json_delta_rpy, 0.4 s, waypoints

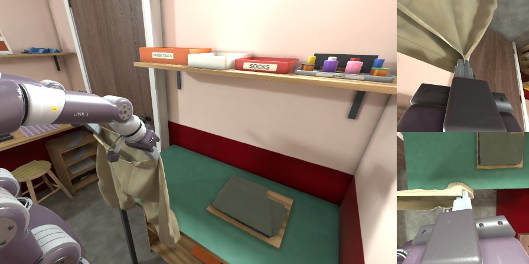R 403 -172 371, 50 2 -87, 13 -99 6, 2. L 405 176 373, 51 -2 -86, -20 97 -14, 2. Base. Camera 39 -588 717, 75 50 -43, 55 -83 1

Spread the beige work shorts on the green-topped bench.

{"right": {"position": {"x": -0.7, "y": -0.5, "z": -9.8}, "rotation": {"roll": -0.5, "pitch": 0.9, "yaw": 1.0}, "grip": 0.00}, "left": {"position": {"x": -0.2, "y": 0.8, "z": -9.8}, "rotation": {"roll": 0.3, "pitch": 1.0, "yaw": 0.0}, "grip": 0.03}, "base": {"forward": 0.1, "left": 0.0, "turn_left": 0.0}}
